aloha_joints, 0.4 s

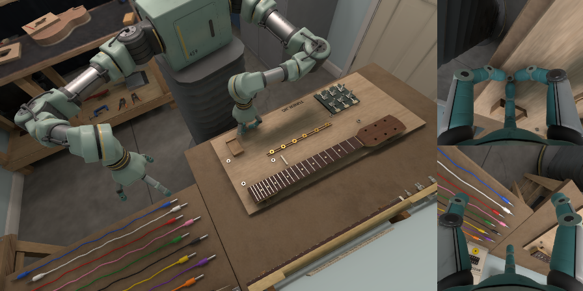R joints 89 73 -80 109 -129 121 84, 419 -423 167, 1 0 -100, 0 100 0, 142, tips 0 -82 147, 71 41 147, -71 41 147. L joints 70 14 -89 117 -148 117 122, 356 -1 18, 0 0 -100, 52 86 0, 18, tips 0 17 132, 15 -8 132, -15 -9 132. Torso joints 397. Base. Camera 795 -282 739, -51 17 -84, 53 83 -16
[1.228, 0.251, -1.553, 2.044, -2.582, 2.040, 2.121, 0.13, 0.000, 0.017, 0.132, 0.015, -0.008, 0.132, -0.015, -0.009, 0.132, 1.552, 1.282, -1.401, 1.908, -2.258, 2.114, 1.474, 1.00, 0.000, -0.082, 0.147, 0.071, 0.041, 0.147, -0.071, 0.041, 0.147, 0.397, 0.000, 0.000, 0.000]

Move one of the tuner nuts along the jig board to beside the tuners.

[1.219, 0.252, -1.559, 2.041, -2.591, 2.032, 2.120, 0.06, 0.000, 0.012, 0.132, 0.011, -0.006, 0.132, -0.011, -0.007, 0.132, 1.552, 1.281, -1.401, 1.908, -2.257, 2.114, 1.474, 1.00, 0.000, -0.082, 0.147, 0.071, 0.041, 0.147, -0.071, 0.041, 0.147, 0.397, 0.000, 0.000, 0.000]
